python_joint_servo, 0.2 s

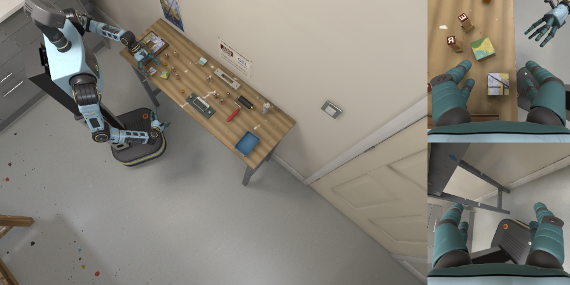R joints -20 12 5 72 85 -62 27, 301 -175 692, 33 77 -54, 36 -63 -69, 112, tips 19 -66 131, 19 66 131, -19 66 131, -19 -66 131. L joints -5 44 -32 125 46 -56 68, 362 84 884, 28 -57 -77, -90 -44 0, 88, tips 19 52 131, 19 -52 131, -19 -53 132, -19 53 131. Torso joints 785. Base. Camera 468 -1014 2324, 6 32 -95, 94 -34 -5
right.servo_j([-0.355, 0.216, 0.083, 1.259, 1.490, -1.079, 0.476])
right.gripper.move(0.112)
right.move_thumb(0.019, -0.066, 0.131)
right.move_index(0.019, 0.066, 0.131)
right.move_middle(-0.019, 0.066, 0.131)
right.move_ring(-0.019, -0.066, 0.131)
left.servo_j([-0.093, 0.772, -0.561, 2.186, 0.811, -0.970, 1.185])
left.gripper.move(0.088)
left.move_thumb(0.019, 0.052, 0.131)
left.move_index(0.019, -0.052, 0.131)
left.move_middle(-0.019, -0.053, 0.132)
left.move_ring(-0.019, 0.053, 0.131)
torso.move(0.785)
base.move(0.000, 0.000, 0.000)

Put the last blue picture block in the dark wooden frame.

left.servo_j([-0.108, 0.752, -0.586, 2.115, 0.797, -0.910, 1.140])
left.gripper.move(0.068)
left.move_thumb(0.019, 0.041, 0.131)
left.move_index(0.019, -0.040, 0.131)
left.move_middle(-0.019, -0.043, 0.132)
left.move_ring(-0.019, 0.042, 0.132)
